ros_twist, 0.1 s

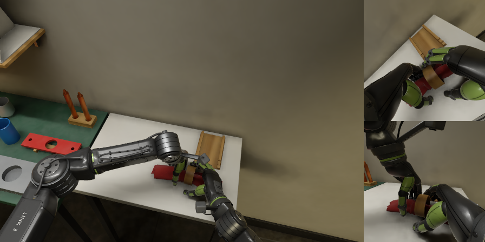R 543 -66 882, 28 69 -66, 93 -3 36, 80, tips 15 -1 125, 21 94 125, 4 95 125, -13 94 121, -28 96 107. L 545 -23 875, -31 -2 -95, -95 6 31, 52, tips 15 -14 125, 21 -81 125, 4 -81 125, -12 -80 121, -28 -82 109. Base. Camera 127 -118 1666, 63 14 -76, 26 -97 3

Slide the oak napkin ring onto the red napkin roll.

right_twist: {linear: {x: 0.000, y: 0.000, z: 0.000}, angular: {x: 0.00, y: 0.00, z: 0.00}}
right_gripper: {position: 0.080}
right_thumb: {thumb_x: 0.000, thumb_y: 0.000, thumb_z: 0.000}
right_index: {index_x: 0.000, index_y: 0.000, index_z: 0.000}
right_middle: {middle_x: 0.000, middle_y: 0.000, middle_z: 0.000}
right_ring: {ring_x: 0.000, ring_y: 0.000, ring_z: 0.000}
right_little: {little_x: 0.000, little_y: 0.000, little_z: 0.000}
left_twist: {linear: {x: 0.007, y: 0.004, z: 0.006}, angular: {x: 0.00, y: 0.00, z: 0.00}}
left_gripper: {position: 0.054}
left_thumb: {thumb_x: 0.000, thumb_y: 0.000, thumb_z: 0.000}
left_index: {index_x: -0.011, index_y: 0.004, index_z: -0.001}
left_middle: {middle_x: 0.000, middle_y: 0.000, middle_z: 0.000}
left_ring: {ring_x: 0.000, ring_y: 0.000, ring_z: 0.000}
left_little: {little_x: 0.000, little_y: 0.000, little_z: 0.000}
cmd_vel: {linear: {x: 0.000, y: 0.000}, angular: {z: 0.00}}
